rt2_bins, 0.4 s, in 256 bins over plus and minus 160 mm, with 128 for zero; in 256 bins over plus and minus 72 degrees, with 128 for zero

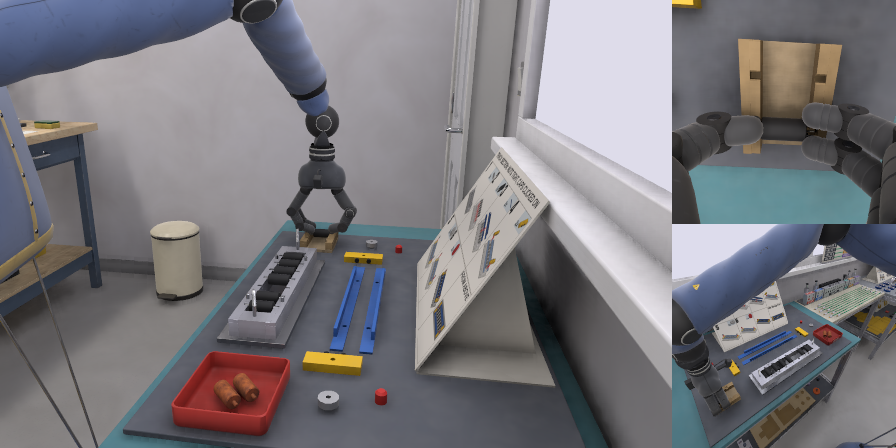R 732 276 38, 0 0 -100, -97 24 0, 31, tips 0 -29 159, 15 24 160, -15 26 160. Base. Camera 665 -941 442, 8 95 -30, 100 -8 1

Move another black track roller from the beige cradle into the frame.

0 128 128 132 128 128 128 229 128 130 128 128 126 127 128 126 128 128 128 128
